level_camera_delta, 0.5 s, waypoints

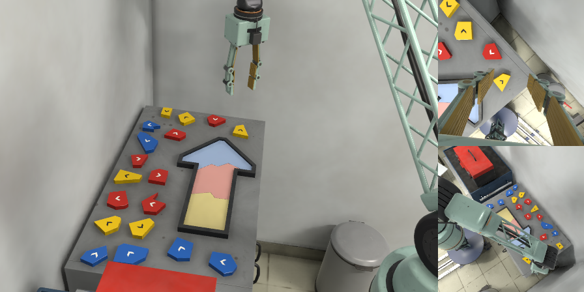R 131 727 1319, 2 100 -1, 86 -1 51, 77. Base. Camera 886, 5 60 80, 100 -8 0

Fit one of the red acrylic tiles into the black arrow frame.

R430597497501534502500 B500500500
